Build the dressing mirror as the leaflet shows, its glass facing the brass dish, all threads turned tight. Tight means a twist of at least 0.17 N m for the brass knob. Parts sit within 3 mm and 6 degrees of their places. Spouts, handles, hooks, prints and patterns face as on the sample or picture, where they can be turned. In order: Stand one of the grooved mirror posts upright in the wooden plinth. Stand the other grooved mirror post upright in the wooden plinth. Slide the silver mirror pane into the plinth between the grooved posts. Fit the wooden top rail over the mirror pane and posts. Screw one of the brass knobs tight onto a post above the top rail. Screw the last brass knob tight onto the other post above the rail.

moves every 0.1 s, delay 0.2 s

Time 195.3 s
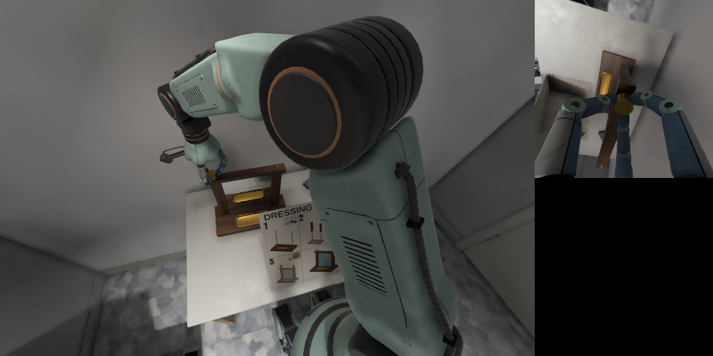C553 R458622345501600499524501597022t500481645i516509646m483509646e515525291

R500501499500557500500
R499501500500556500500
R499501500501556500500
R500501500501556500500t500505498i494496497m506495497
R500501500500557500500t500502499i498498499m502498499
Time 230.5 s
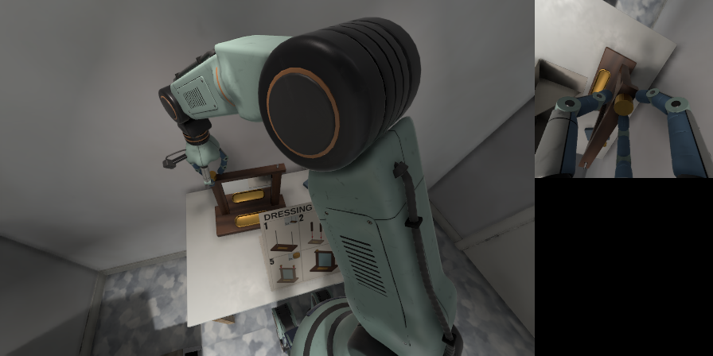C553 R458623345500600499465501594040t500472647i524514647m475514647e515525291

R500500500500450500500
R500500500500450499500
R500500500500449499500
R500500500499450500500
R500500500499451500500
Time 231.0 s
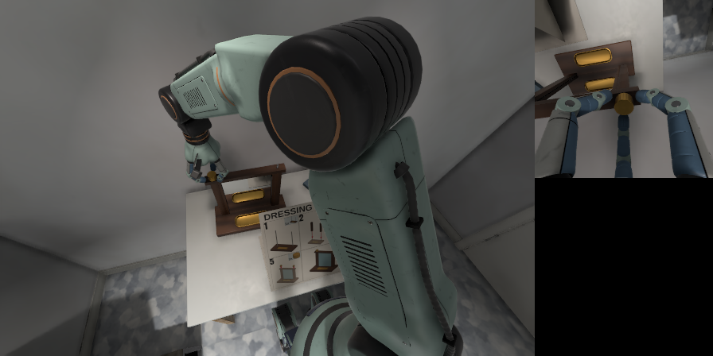C553 R458623345501600499402501519040t500472647i524514647m475514647e515525291

R500500500500450500500
R500500500500454500500
R501500500500471500500
hold
R500500500
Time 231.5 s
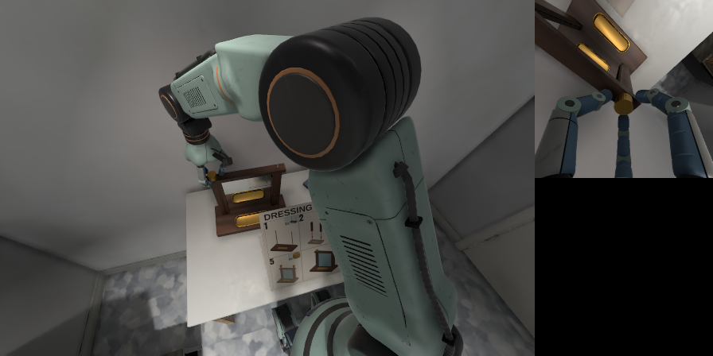C553 R458623345500600499414500450040t500472647i524514647m475514647e515525291

R499499500500500500500t500507500i495497500m505497500
Rt500513500i490494500m511494500
R500500500i490493500m511494500
Rt500503499i496497499m504498499
Rt500507496i493495495m508496495
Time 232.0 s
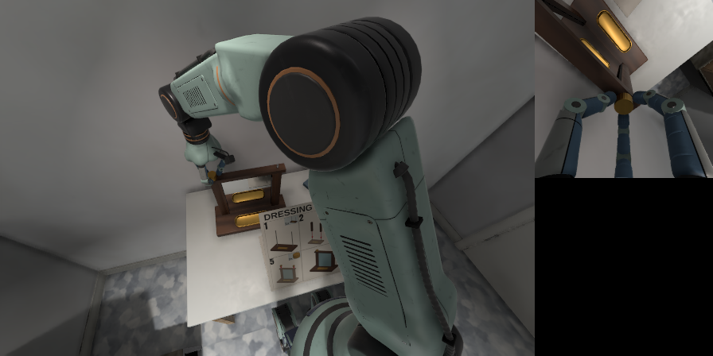C553 R458623345500600499414500449024t500481648i517510647m482510647e515525291

R500501500t500512493i486491491m515491491
R500501500500502500500t500515492i483490490m518490489
R500500500500516500500m517490490
R500500500500532500500t500513493
R500500500500539500500
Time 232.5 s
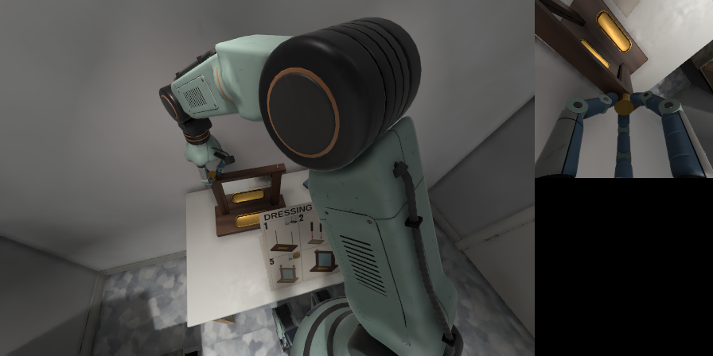C553 R458623345500600499409500458021t500482646i517509646m484510646e515525291

R500500499500538500500i481495490m513487491
R500500499500524500500t500513494i479498491m511485492
Ri479500491m510482491
Ri480502492m510480491
hold
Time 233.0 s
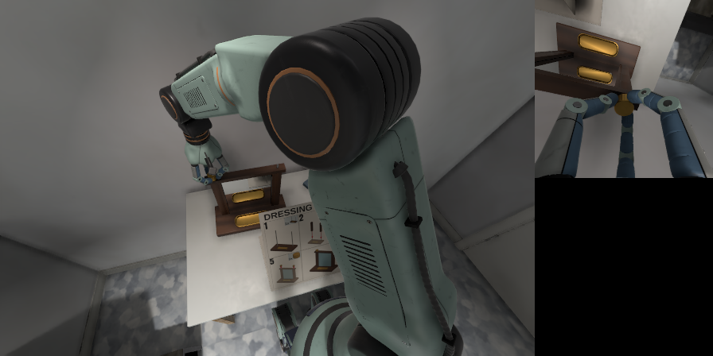C553 R458623345500600499400501506021t500482646i518504645m487514645e515525291

R500499501500503500500i479503492m509479491
R500500501500514500500i479503492m509478491
R500500501500526500500m508478490
R501500501500532500500
R501500501501531500500t501514493i481501492m508477490
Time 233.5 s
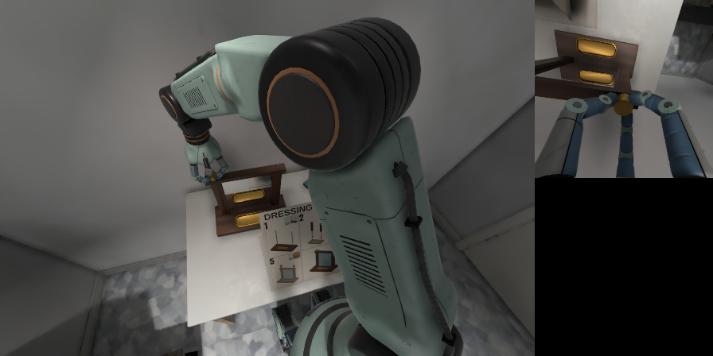C553 R458623345500600499405501531021t500482646i516507645m487514645e515525291

R501500501501519500500
R501500500500508500500
hold
Rt501514493i481503492
R501500500500503500500
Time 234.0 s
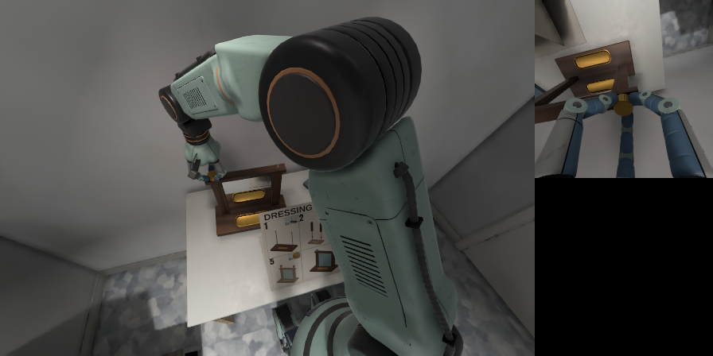C553 R458623345500600499414501551021t500482646i516507645m487514645e515525291

R500500500500510500500
R500500500500516500500
R501500500500513500500
Rt501516492i488497494m508476490
Rt501516492i491495495
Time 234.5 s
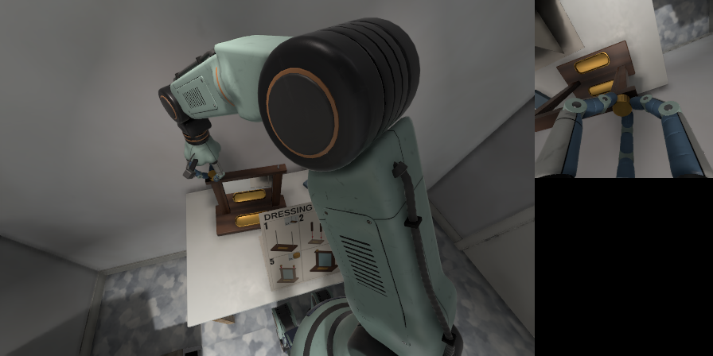C553 R458623345501600499423501564021t500481646i509513643m487514645e515525291

Rt501516492i492494496
hold
Rt501515493i492494496
R501500499500502500500
R501500499500510500500i493494496
R501500499500516500500
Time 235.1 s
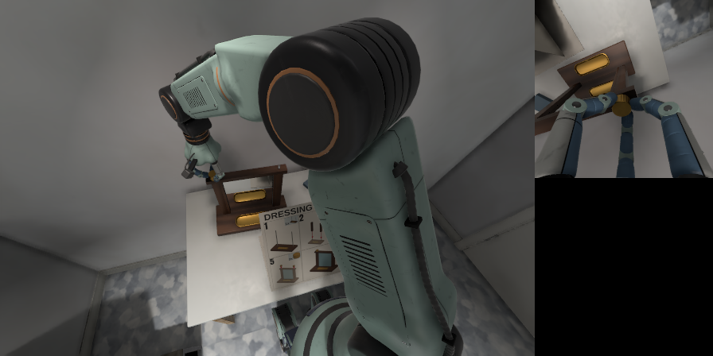C553 R458623345501600499424501565020t500481646i509512644m487514645e515525291

R501500500500512500500i494494496
R501500499500506500500
R501500499500502500500
hold
Rt500513494i495497498m507484493
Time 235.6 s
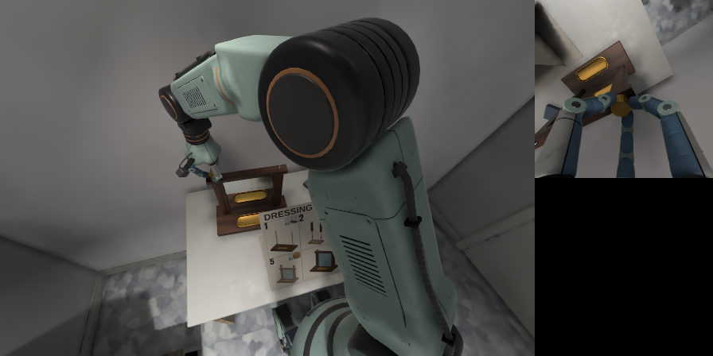C553 R458623345500600499435501576020t500480647i510510644m488514645e515525291

Rt500505498i498499499m502495498
Rt500499500i501501500m499500500
Rt500497500i503502500m496501500
Rt500495500i504502500m495501500
Rt500491500i512505502m489502501
Rt500493500i511504502m488500501
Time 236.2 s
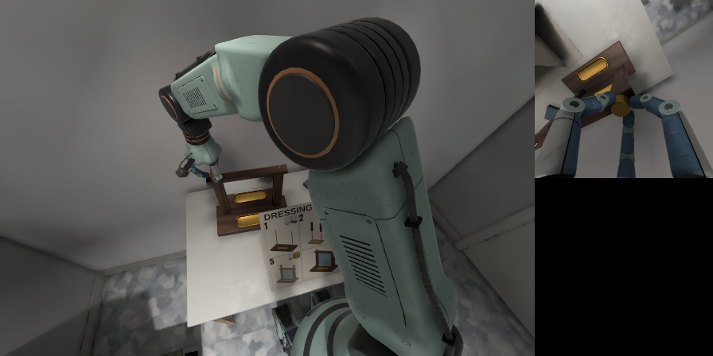C553 R458623345501600499435501576026t500476647i513511644m485517645e515525291

Rt500497500i509502502m492499501
Ri505501501
Rm499499501
hold
hold
R501489500
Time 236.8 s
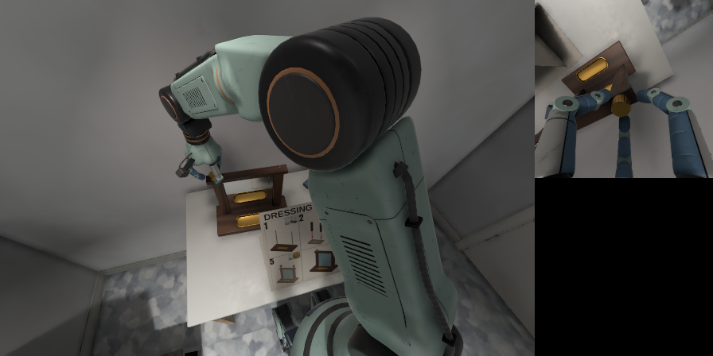C553 R458623345501600499435501576044t500470647i525515646m474516647e515525291

R503479501500501500500i501500500
R514477503500504500500
R526480507500508500500
R541486511500512500500
R550493514500515500500
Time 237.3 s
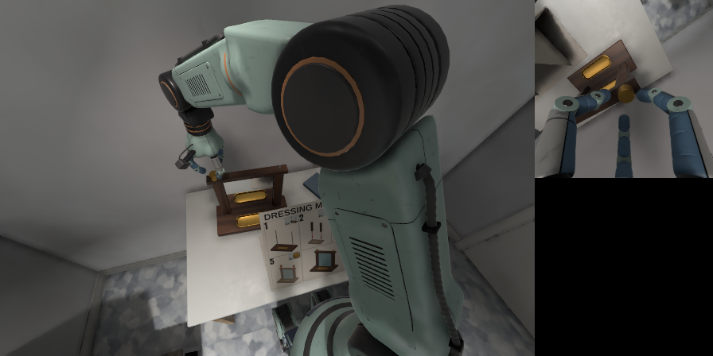C553 R466614347500600499442501582044t500470647i526515646m474516647e520521288

R553496515500517500500
R554497515500518499500
R555500515500518499500
R555503515500518499500
R553507515500518499500
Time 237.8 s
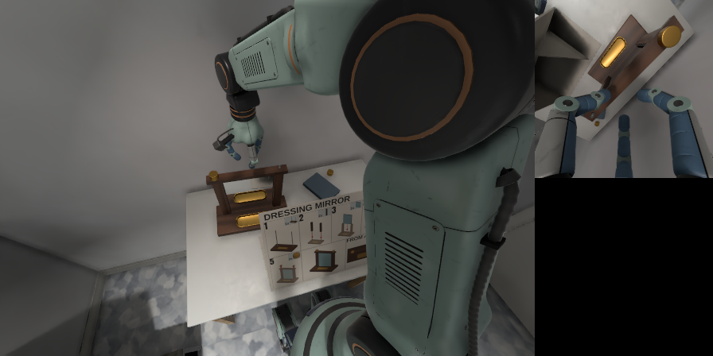C553 R495612355500600499471501596044t500470647i526515646m474516647e532516286

R554510515500519499500
R552515515500519500500
R551520515500519500500
R549523515500518499500
R548527514500519499500
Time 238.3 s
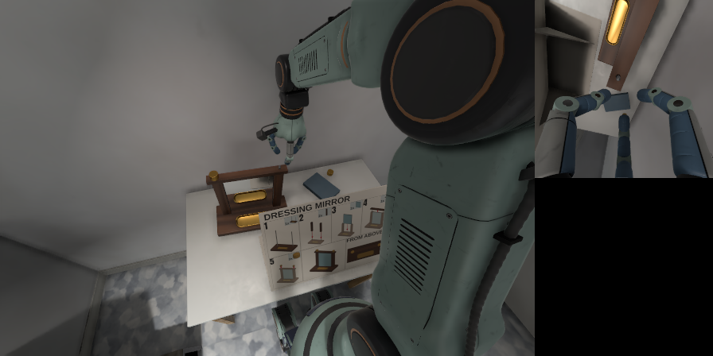C553 R523620364499600499506501600044t500470647i526515646m474516647e540517289

R546529513501519499500
R546531513501519499500
R545531512500518499500
R545532512500518500500
R544534512501518500500
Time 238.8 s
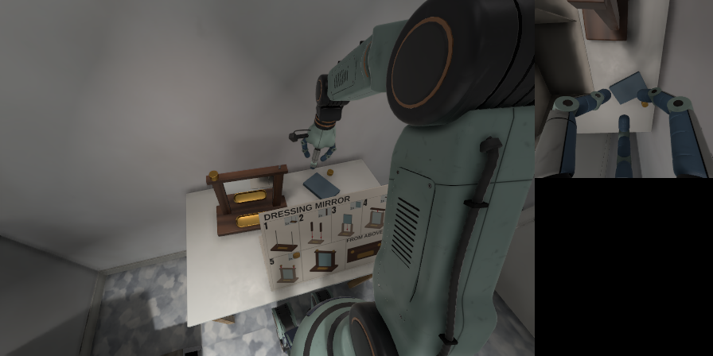C553 R545634370499600498537502593044t500470647i526515646m474516647e546522300

R543534512501517499500
R543535512500517499500
R543535512500516499500
R541536511501512499500
R539537510501507500500
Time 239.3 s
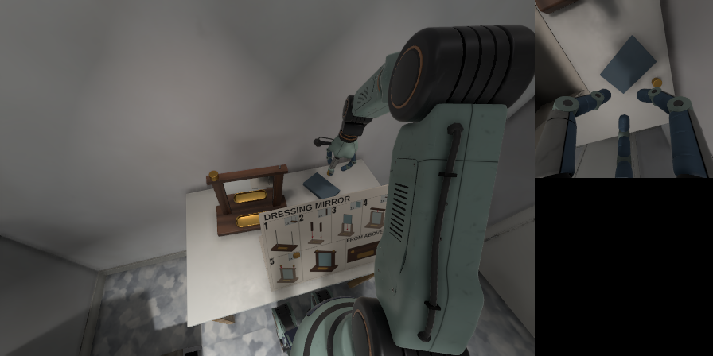C553 R569653377499600498565502576044t500470647i526515646m474516647e556534313

R536538509501504500500
R531535508
R522531506
R513525504
R505514501
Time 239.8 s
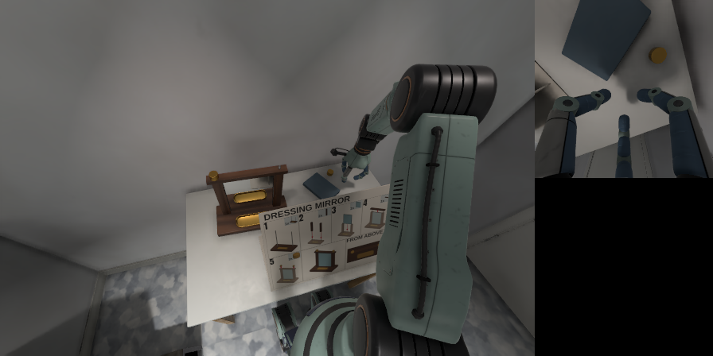C553 R587674382499600499570501571044t500470647i526515646m474516647e567548324

R501504500
hold
hold
hold
R499505501
R497510503
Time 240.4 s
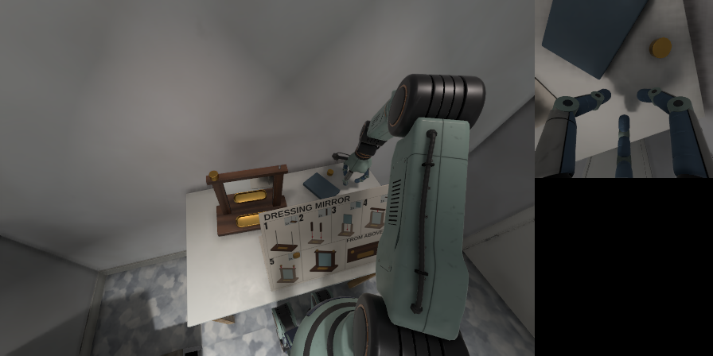C553 R588676382499600500570501571044t500470647i526515646m474516647e568551325

R494517504
R493521504500499500500
R492518502
R491512498
R490506492
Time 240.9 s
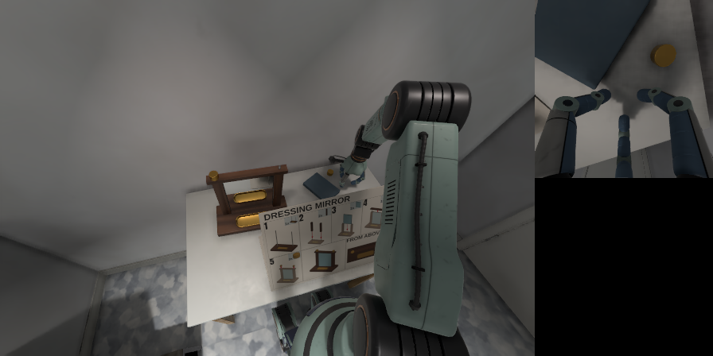C553 R585684383499600499569501572044t500470647i526515646m474516647e567557328

R489502487
R489500484
R489500485
R488500485
R487500485
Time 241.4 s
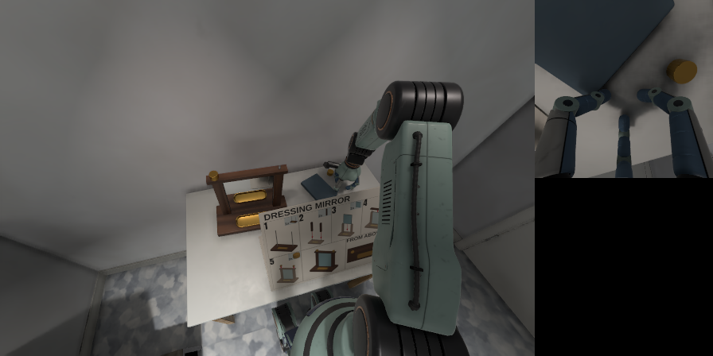C553 R580686378499600500569501572044t500470647i526515646m474516647e564554327

R486500487
R485500487
R485500488
R486498489
R496491494
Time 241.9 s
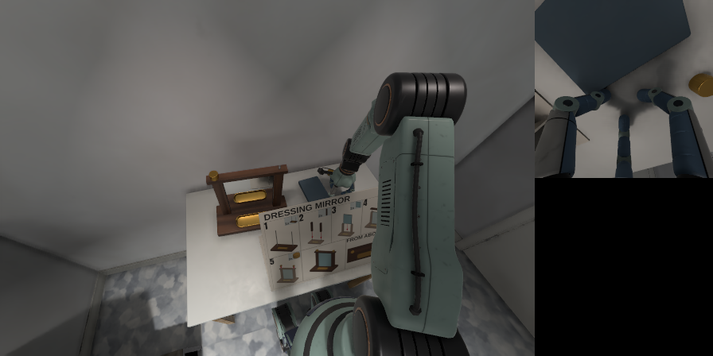C553 R572686370500600500569500572044t500470647i526515646m474516647e560549325

R505484500
R508483501
R507486501
R504492501
hold
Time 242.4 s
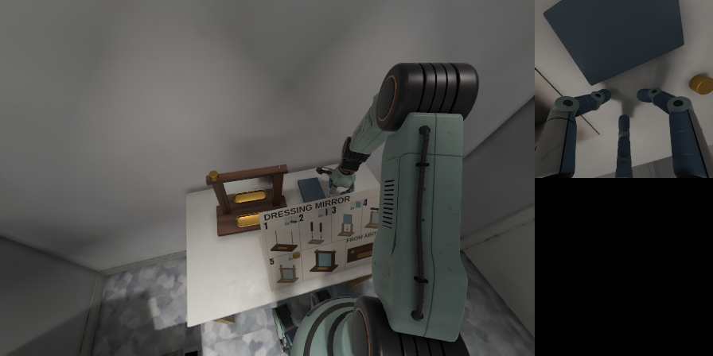C553 R572679368499600500569501572044t500470647i526515646m474515647e560544322

hold
hold
R500493500
R500486501500498500500
R500485507500492500500
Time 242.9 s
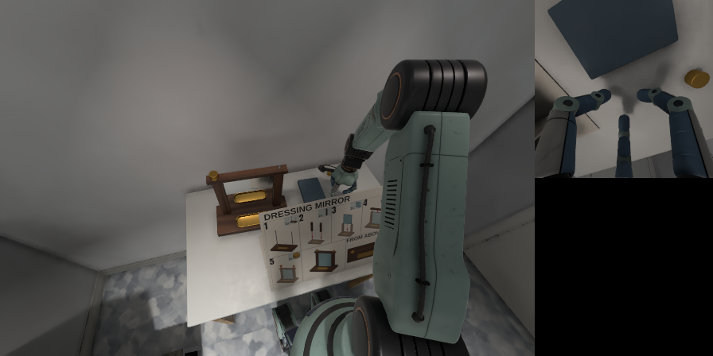C553 R573677369499600500569501572044t500470647i526515646m474515647e560543321

R500489514499485500500
R500491518499482500500
R500493518500482500500
R500494517500481500500
R500494517500481500500
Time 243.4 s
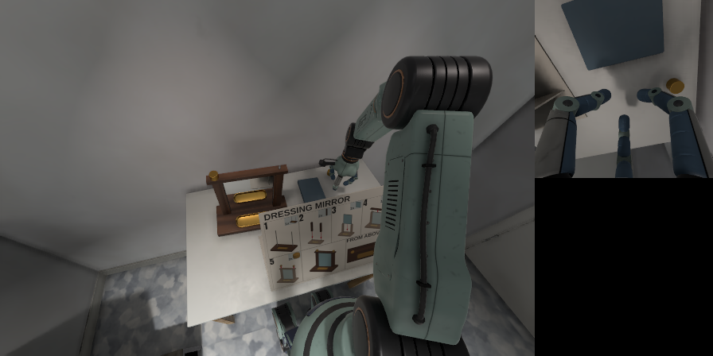C553 R573671375499600499549501587044t500470647i526515646m474515647e559543321

R500494518500481500500
R500494517500481500500
R500495517500481500500
R500495517501482500500
R500496517501481500500
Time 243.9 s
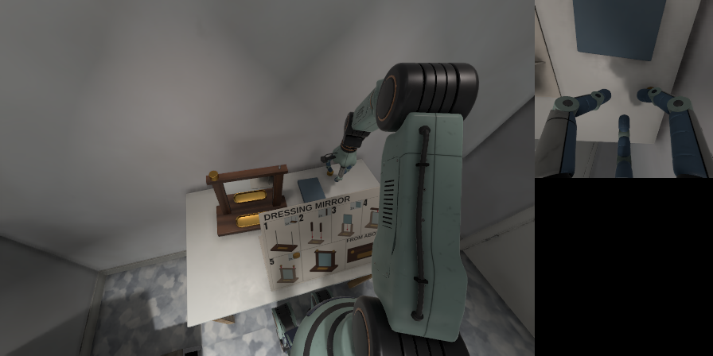C553 R573668386499600499512501599044t500470647i526515646m474515647e559546323

R500498517500481500500
R500500517500481500500
R500502518500481500500
R500506517500481500500
R500511514500482500500
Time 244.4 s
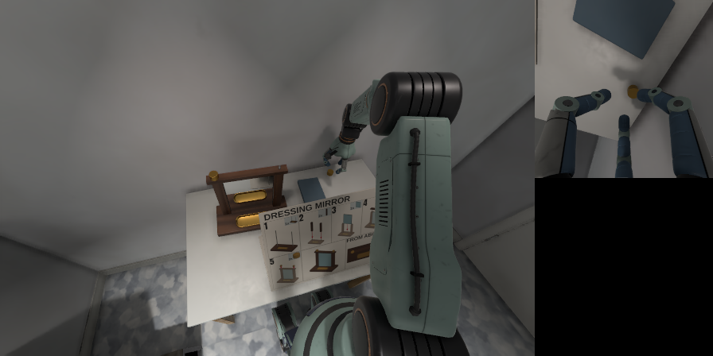C553 R573667394499600499479501598044t500470647i526515646m474515647e560552327

R500514509501484500500
R500514505500485500500
R500508502500491500500
hold
hold
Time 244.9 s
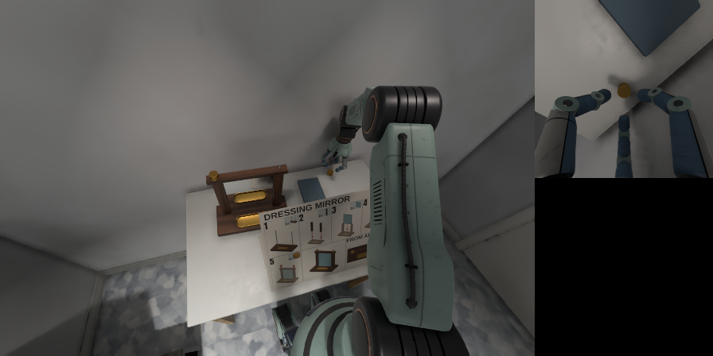C553 R573673399499600499453501588044t500470647i526515646m474515647e560559331

R500500500
hold
hold
R501509502
R501518503
R501524503
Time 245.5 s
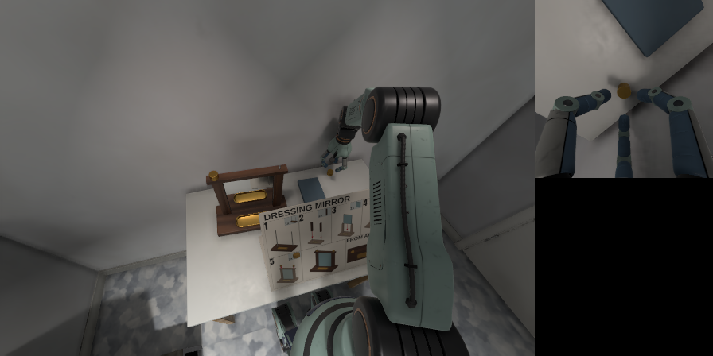C553 R573676399499600499453501589044t500470647i526515646m474515647e560560331

R500524502
R500519500
R500513500
R500506500
hold
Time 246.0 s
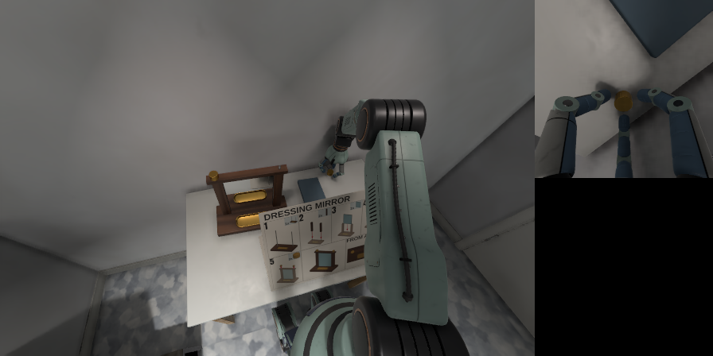C553 R573685400499600499454501589044t500470647i526515646m474515647e561568334

hold
Rt500506500i495497500m506496500
Rt500512500i490494500m511493500
Rt500512500i490494500m511493500
Rt500506500i490494500m506497499
Rt500499499i496497500m501499499
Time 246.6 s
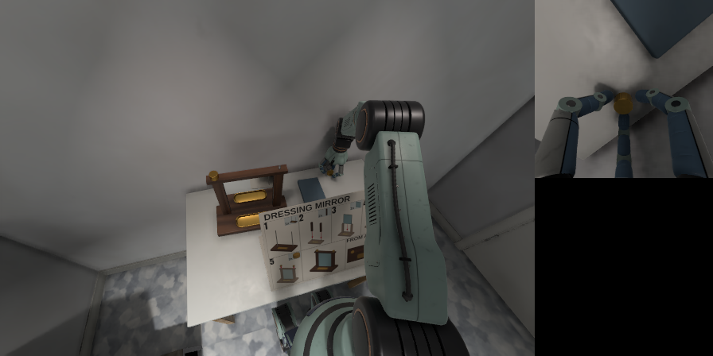C553 R573686400499600499453501589025t500480647i518511647m482510647e561568334

Rt500504498i497498498m506496497
Rt500509497i494497496m510494495
Rt500509497m511494495
Ri493497496
Rm510492495
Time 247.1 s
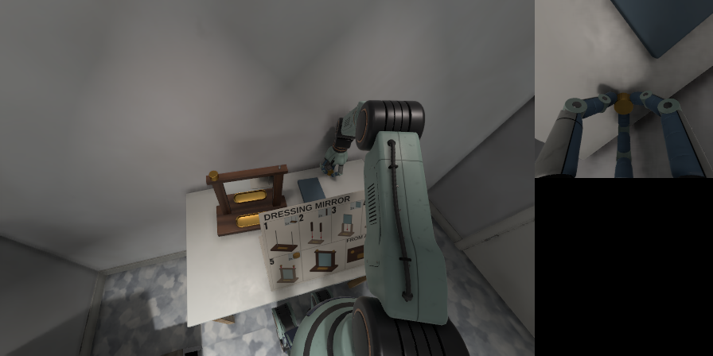C553 R573686400499600499454501589023t500481647i517509646m483511647e561568334

Ri492496496
hold
Rt500508497
R500499500m510491495
R500494500
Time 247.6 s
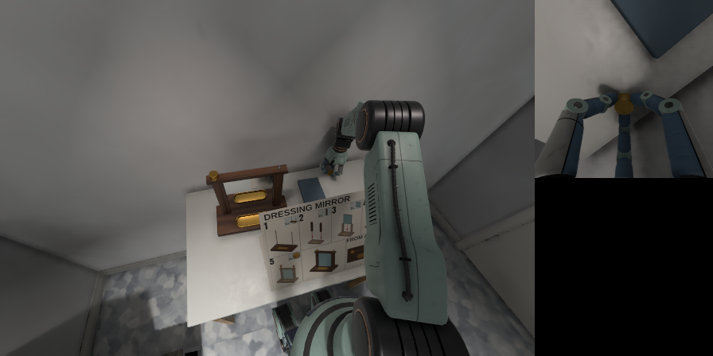C553 R573686400499600499454501589022t500482647i516509646m483511647e561568334

R500488500i491496496
R500479500t500509496m511491494
R500473500
R500475500t500510496i490495496m513491494
R500483500
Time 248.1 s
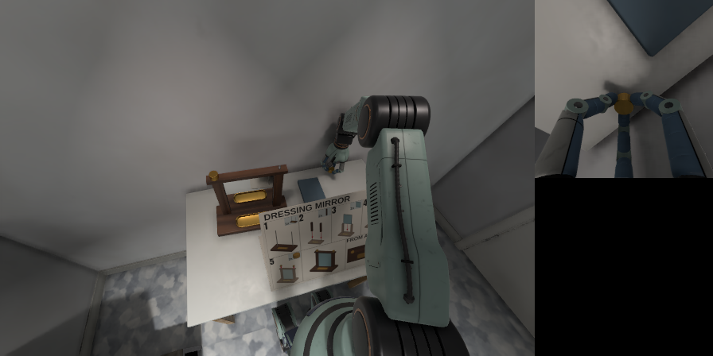C553 R573678400499600499453500589022t500482647i516510646m483510647e561562332

R500492500m512491494
hold
hold
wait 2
R495494496500494500500
R489488492499488500500
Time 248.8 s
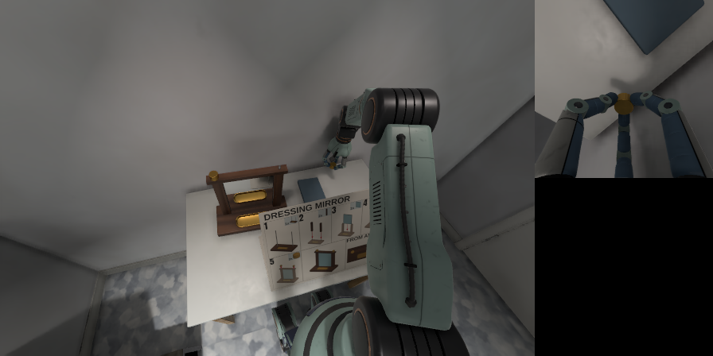C553 R573673400499600499453501589022t500482647i516509646m483510647e560560331

R485484489498484500500
R484484488498482500500
R484482488498481501500
R484482488498481501500
R485483488498481501500m512490493
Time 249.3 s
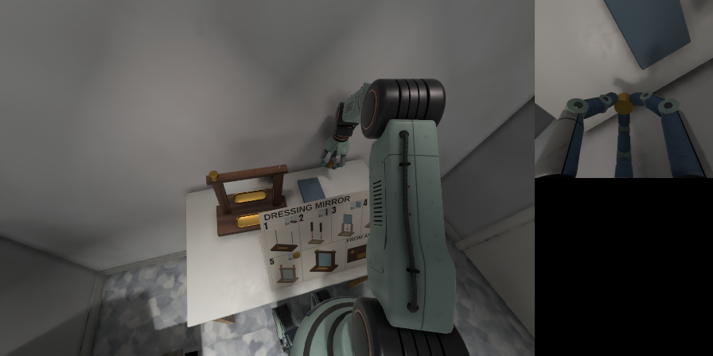C553 R566666395500600497433502574022t500482647i516509646m483510647e556551327

R486484488499481500500
R485483489499481500500
R485482489499481501500
R486483490499481501500
R486483490499481501500
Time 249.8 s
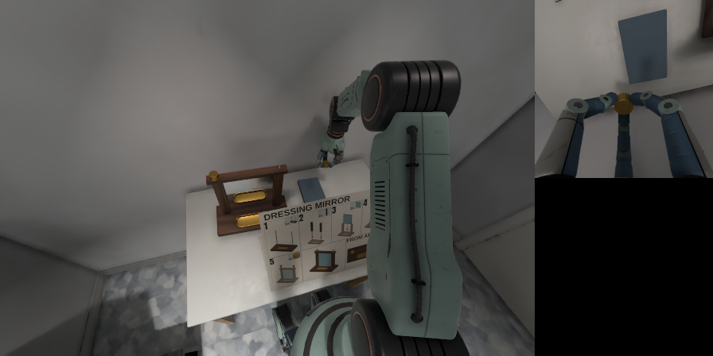C553 R558656388500600495409502542022t500482647i516509646m483510647e552542321

R486483490499481501500
R487483490499481501500
R487484490499482501500
R487483491500481501500
R488483491500481501500
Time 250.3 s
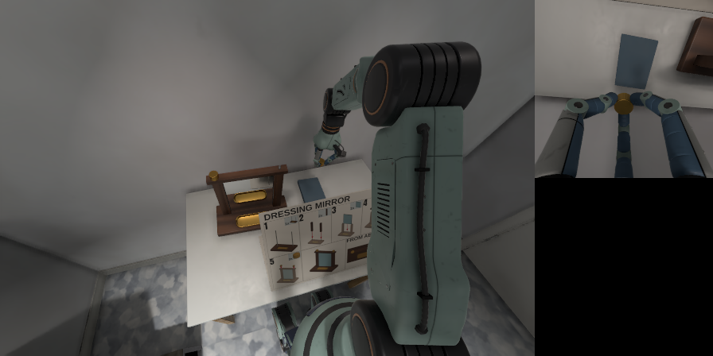C553 R551648383500600494401501511022t500481647i516509646m483510647e548535315

R488483491500481500500
R487483491500481500500i492495496
R487483491500481501500
R488483491500482501500
R488482491501481501500
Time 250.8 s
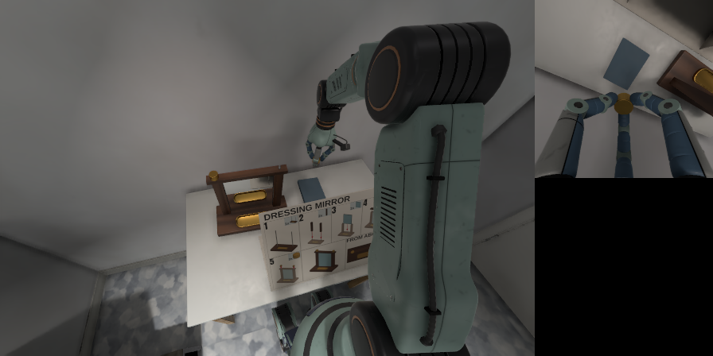C553 R544639378501600495403500475022t500481647i516509646m483510647e545528307

R487482491501481501500
R487483491501481501500
R487483491501481500500
R487483491501481500500
R487485491500481500500
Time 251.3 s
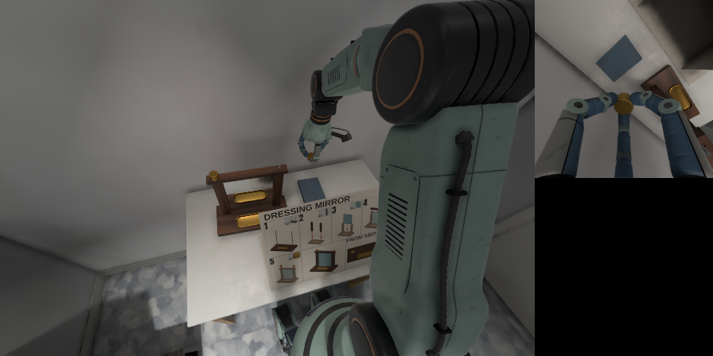C553 R537629372501600497420499440022t500481647i516509646m483510647e543522299

R486485491500481501500
R486485491500481501500
R485486490501481500500
R485488490501482500500
R484488490500482501500
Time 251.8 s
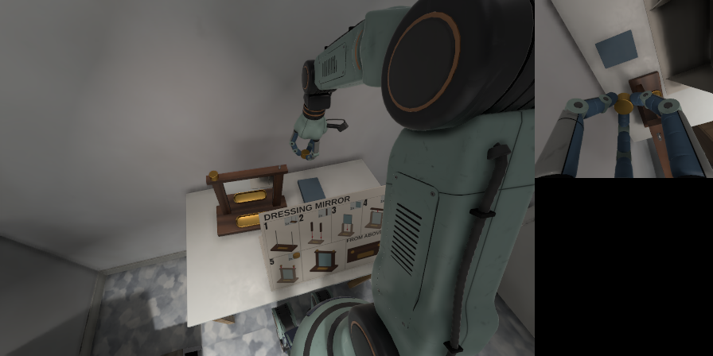C553 R529621367501600499447500415022t500481647i516509646m483510647e541518292

R483488490500481501500
R483490490500481500500
R483491489500481500500
R482492489500481500500t499510495i492496496m512490493
R481494489500481501500
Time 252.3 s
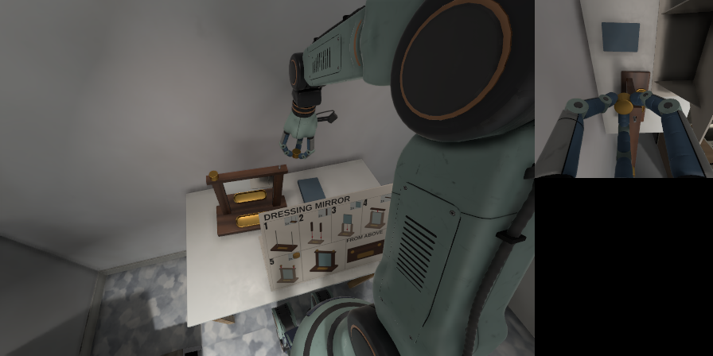C553 R520615362500600500479500402022t500481647i516509646m483510647e540515286

R481496489499481501500
R481498490499482500500
R484499492499485500500
R490500495499491500500
R497500498
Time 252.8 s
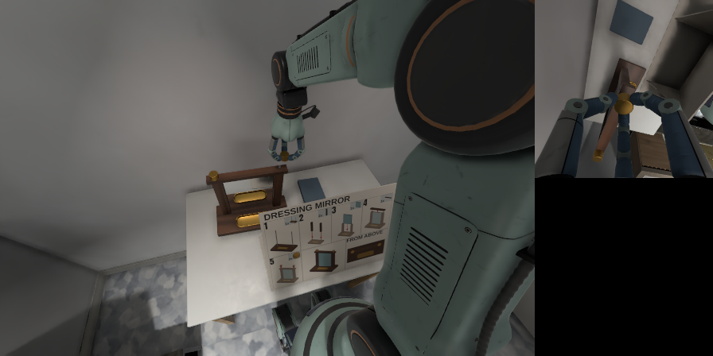C553 R511613357500600499510499401022t500481647i516509646m483510647e538514283

hold
hold
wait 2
Rt499510496i493496497
hold
hold
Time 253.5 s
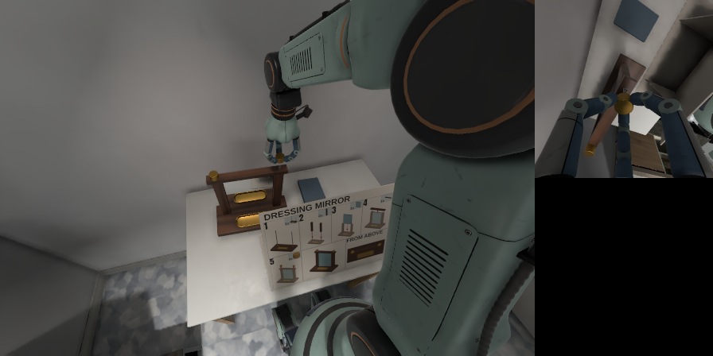C553 R510613356500600499515499401022t500481647i516509646m483510647e538514283

R500502500
R500505499
R501509499
R501511499501499500500
R500512499
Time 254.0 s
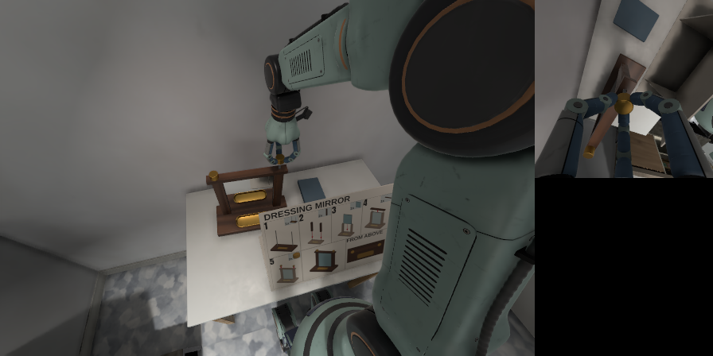C553 R510616355500600499515499401022t500481647i516509646m483510647e538514283

R500511499
R500509500
R500507501
R500505501
R500504500
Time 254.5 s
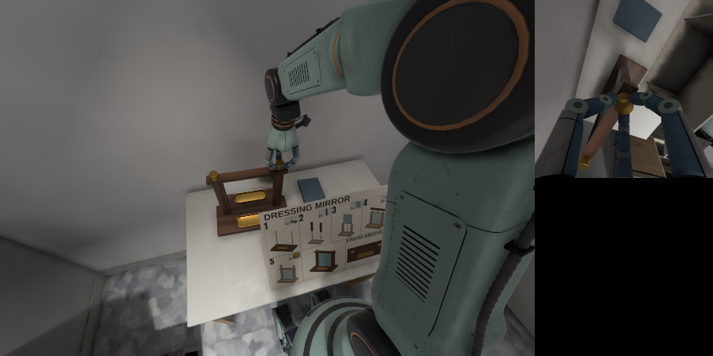C553 R510621355500600499516499401022t500481647i516509646m483510647e537515285

hold
hold
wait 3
R500502500500524500500
R500502500500547500500
R500501500500555500500
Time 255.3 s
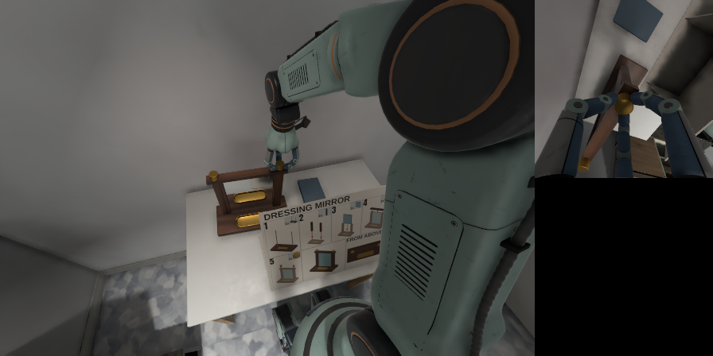C553 R510622355500600500492500400022t500482647i517509646m484510647e537515286

R500501500500556500500
R499501500500557501500
R499501500500556501500
R500501500500557500500t499510496i491498497m510489494
R500501501500557500500
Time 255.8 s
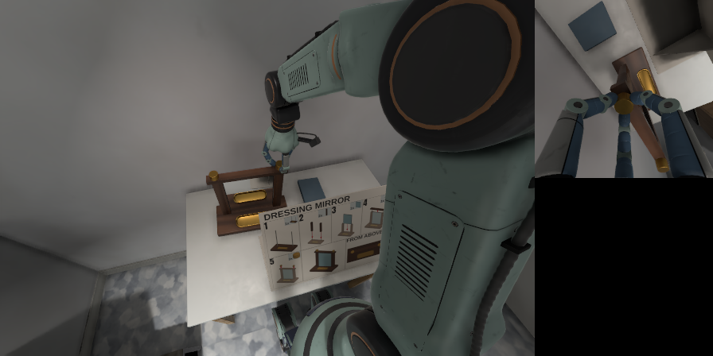C553 R510622355500600500415500447022t500481647i517509646m484510647e537515285

R500501501500556501500
R500501500500556501500
R499501501500556500500
R499501501500556500500
R500501501500557501500
